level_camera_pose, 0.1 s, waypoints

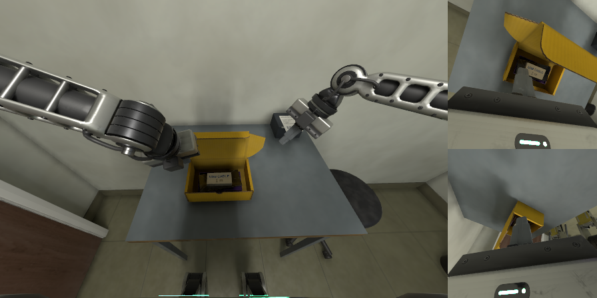R 192 336 341, -46 89 -2, 61 30 -74, 0. L -106 328 258, 9 90 42, 97 -18 18, 0. Base. Head 0 48. Camera 1309, 0 74 67, 100 0 0
R548584335454589498561530426000 L474582314509590542597482518000 B500500500 E500500

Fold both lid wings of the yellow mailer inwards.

R545584340455589499561530426000 L457581319526594524585466540001 E499499
